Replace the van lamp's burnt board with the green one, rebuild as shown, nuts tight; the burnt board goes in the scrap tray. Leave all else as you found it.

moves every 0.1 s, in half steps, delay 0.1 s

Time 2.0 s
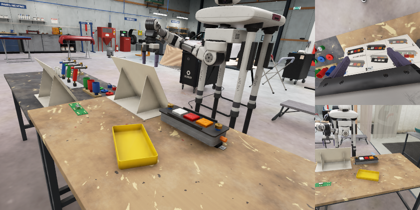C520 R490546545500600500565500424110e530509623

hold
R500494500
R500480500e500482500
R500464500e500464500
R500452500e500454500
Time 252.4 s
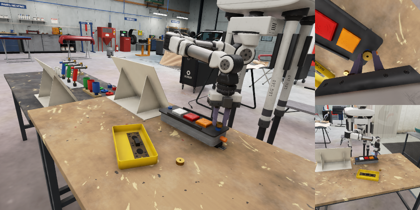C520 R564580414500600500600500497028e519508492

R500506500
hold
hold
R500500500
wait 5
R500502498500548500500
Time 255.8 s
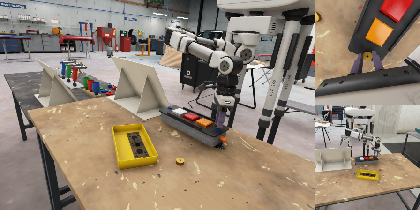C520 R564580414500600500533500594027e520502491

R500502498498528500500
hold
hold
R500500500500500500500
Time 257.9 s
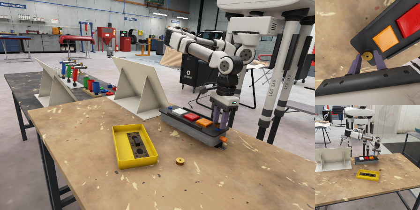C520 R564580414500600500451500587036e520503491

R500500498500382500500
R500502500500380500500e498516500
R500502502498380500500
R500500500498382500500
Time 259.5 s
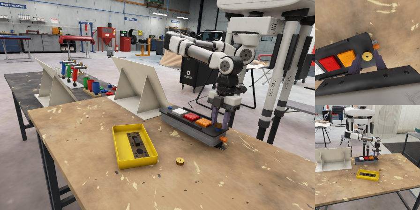C520 R564580414500600500576500435036e519508492

R500500500500384500485
R500500500500420500500e500510498
R500500500500466500500
hold
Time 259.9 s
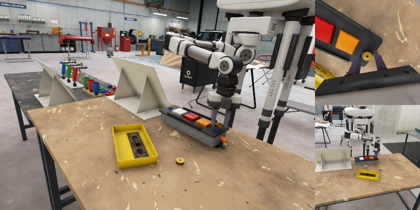C520 R564580414501600500600499497036e519509492

hold
hold
R500500500500504500500
R500500500500540500493
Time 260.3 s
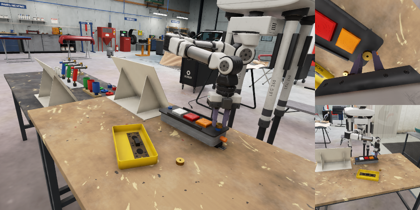C520 R564580414500600500600500498028e519509492

R500500500500586500504
R500500500500612500500
R500500500500618500500
R500500500500618500500
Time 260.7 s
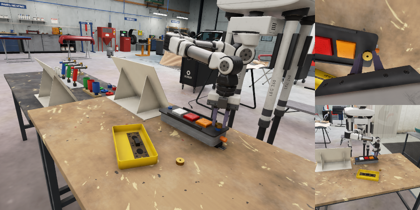C520 R564580414500600500580500440027e519508492

R500500500500618500500
R500500500500620498500
R500500500500620498500
R500500500500618500500e500502500
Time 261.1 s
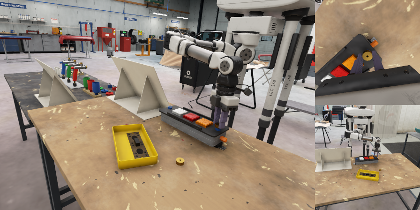C520 R564580414500600500505500400027e519507492

R500500500500618500500
R500500500500620500500
R500500500500620500500
R500502500500620500500
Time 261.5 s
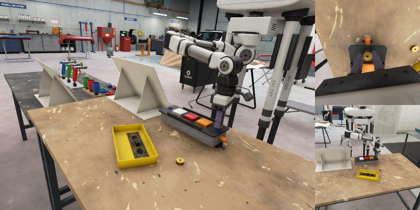C520 R564580414500600500427500432027e519506492

R500502500500618500500
R500502500500618500500
R500502500500620500500e500504498
R500502500498620500500
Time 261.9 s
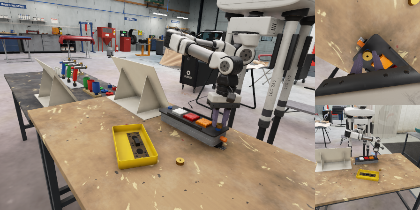C520 R564580414500600500401500512027e519505491

R500502498498620500500
R500502500500618498500
R500502500500618498500
R500502500500620500500
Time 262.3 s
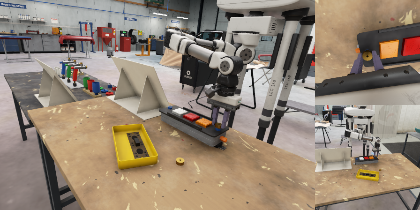C520 R564580414500600500445500584028e520504491

R500502500500620500500
R500502500500620500500
R500502500500616500500
R500502500500580500500
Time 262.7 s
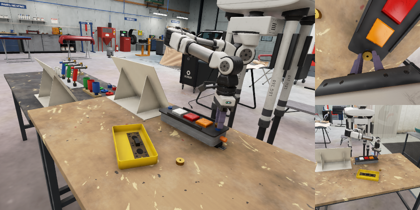C520 R564581414500600500529500596027e520502491

R500502500500534500500
hold
hold
R500502500500498500510
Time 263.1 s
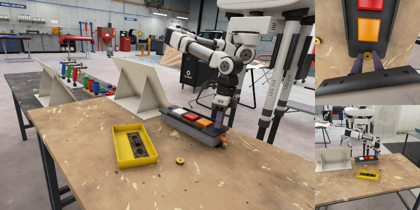C520 R564581414500600500553500585027e520502491

R500502500500498500509
hold
hold
R500498500500496500500
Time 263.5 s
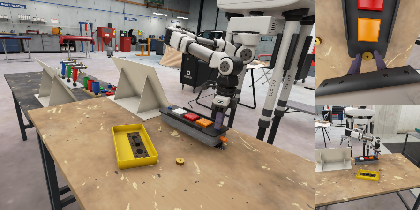C520 R564581414500600500552500585036e520502491

R500498500500460500500
R500498500500416500500
R500500500500388500500
R500500500500382500500e498514502
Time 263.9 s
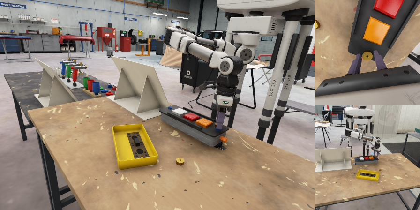C520 R564581414500600500503500600036e520503491

R500500500500382500500
R500500500500380500500
R500500500500380500500
R500500500500382500500
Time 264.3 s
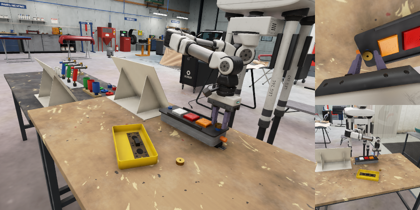C520 R564580414500600500425500567036e520505491

R500500500500382500500
R500500500500380500500
R500500500500380500500
R500500500500382500500
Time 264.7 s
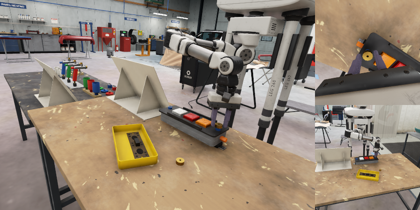C520 R564581414500600500401500486036e519505491

R500500500500382500500
R500500500500380500500
R500500500500380500500e498512502
R500500498500382500500
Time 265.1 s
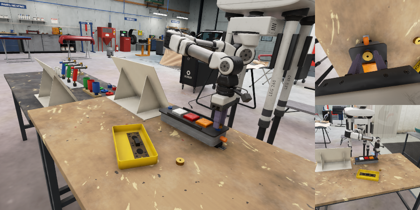C520 R564580414500600500447500415036e519507492

R500500500500382500500
R500500500500380500500
R500500500500380500500
R500500500500382500500
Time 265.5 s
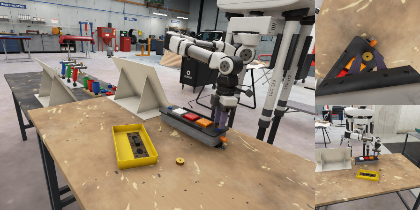C520 R564580414500600500531500405036e519507492

R500500500500382500500
R500500500500380500500
R500500500500380500500
R500500500500384502485e500508498
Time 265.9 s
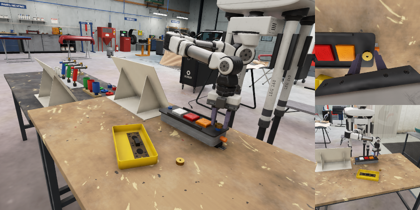C520 R564580414500600500593500463036e519508492

R500500500500420502500
R500500500500466500500
hold
hold
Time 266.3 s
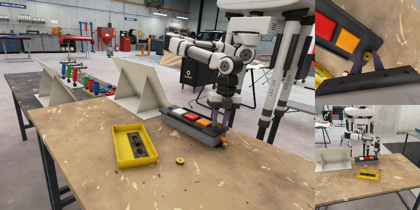C520 R564580414500600500600500498028e519509492

hold
R500500500500504500493
R500500500500540500504
R500502500500586500500
R500502500500612500500
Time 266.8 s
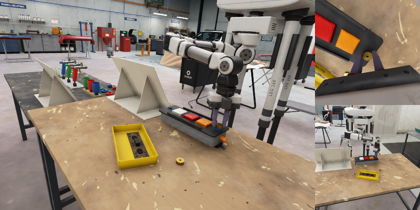C520 R564580414500600500598500478027e519508492

R500502500500618498500
R500502500500618498500
R500502500500620500500
R500502500500620500500e500500500
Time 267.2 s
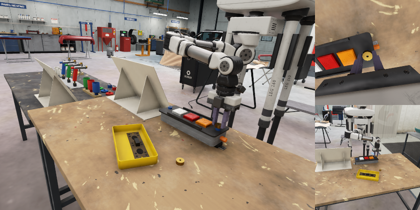C520 R564581414500600500547500412027e519507492

R500502500500620500500
R500502500500618500500
R500502500500618500500
R500502500498620500500e500500502
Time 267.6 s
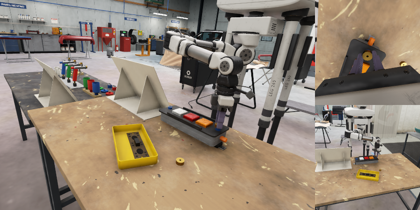C520 R564581414500600500463500407027e519506491

R500502500498620500500
R500502500500618500500
R500502500500618500500
R500502500500620500500
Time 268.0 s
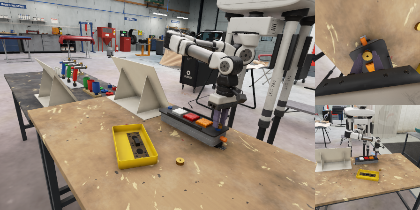C520 R564581414500600500405500469027e519506491

R500502500500620500500e500502498
R500502500498620500500
R500502500498620500500
R500502500500618498500
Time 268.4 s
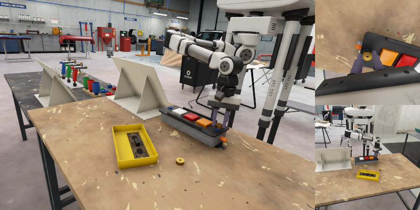C520 R564581414500600500415500553028e519505492

R500502500500618498500
R500502500500620498500
R500502500500620500500
R500502500500618500500
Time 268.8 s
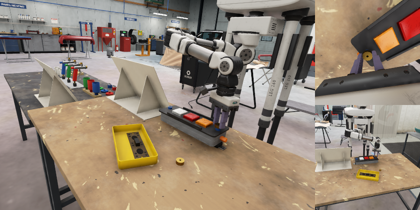C520 R564581414500600500486500599027e520504491

R500502500500616500500
R500502500500580500500
R500502500500534500500
hold
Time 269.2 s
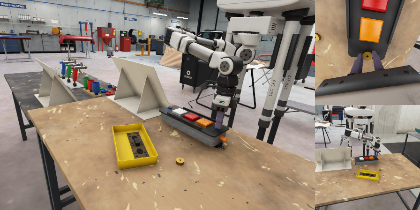C520 R564581414500600500551500586027e520502491

hold
R500502500500500500510
R500502500500500500509
hold
hold
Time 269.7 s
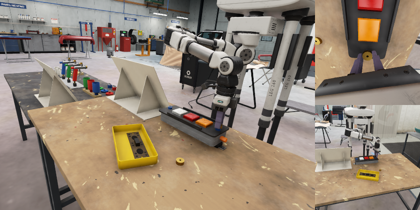C520 R564581414500600500553500585029e520502491

R500500500500494500500
R500498500500460500500e498510502
R500498500500414500500
R500500498500388500500
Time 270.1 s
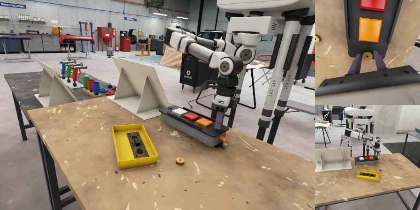C520 R564581414500600500535500594036e520504491

R500500498500382500500
R500500500500382500500
R500500502500380500500
R500500500500380500500
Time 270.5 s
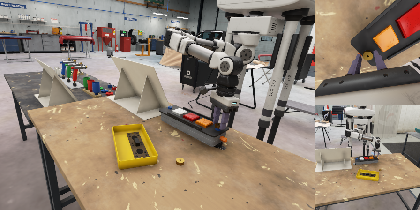C520 R564581414500600500451500587036e520504491

R500500500500382500500
R500500500500382500500
R500500500500380500500e498512502
R500500500498380500500
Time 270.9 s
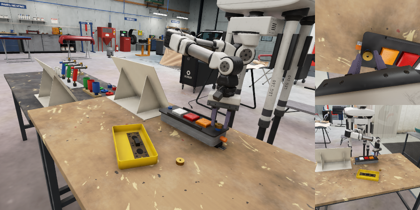C520 R564581414500600500402500519036e519506491

R500500500498382500500
R500500500500382500500
R500500500500380500500
R500502500500380500500
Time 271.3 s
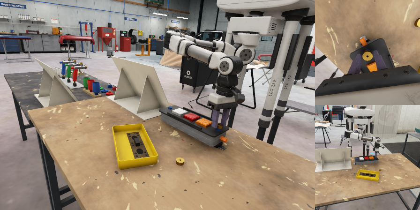C520 R564581414500600500423500437036e519507492

R500500500500382500500
R500500500500382502500
R500500500500380502500e500508498
R500500500500380500500
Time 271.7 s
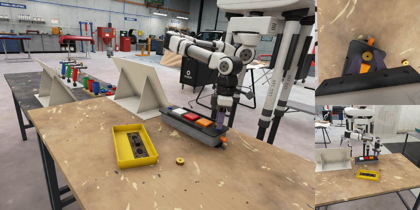C520 R564581414500600500499500400036e519507492

R500500500500382500500
R500500500500382500500
R500500500500380502500
R500500500500380502500
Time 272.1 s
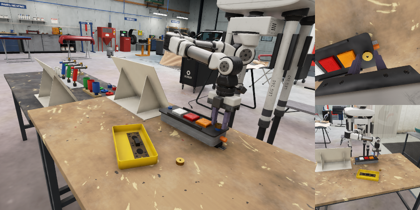C520 R564581414500600500576500435036e519508492

R500500500500384500485
R500500500500420500500
hold
R500500500500494500500
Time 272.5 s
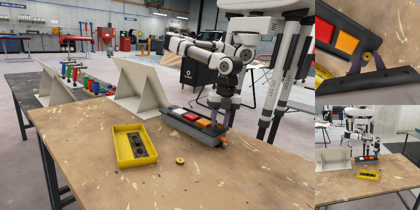C520 R564581414500600500600500497028e519508492

R500500500500502500500
R500500500500540500493e500504500
R500500500500586500504
R500500500500612500500
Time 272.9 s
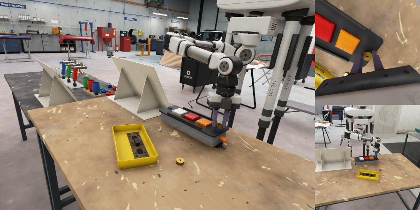C520 R564581414500600500598500478027e519508492

R500500500500618500500
R500500500500620498500
R500500500500620498500e500502500
R500500500500618498500
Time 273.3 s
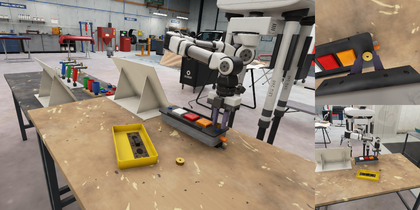C520 R564581414500600500547500412027e519508492

R500500500500618500500
R500500500500620500500
R500500500500620500500
R500500500500618500500
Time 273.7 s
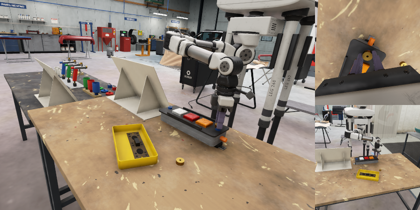C520 R564581414500600500462500407027e519507492

R500500500500618498500e500506500
R500500500500620498500
R500500500500620500500
R500500500500620500500
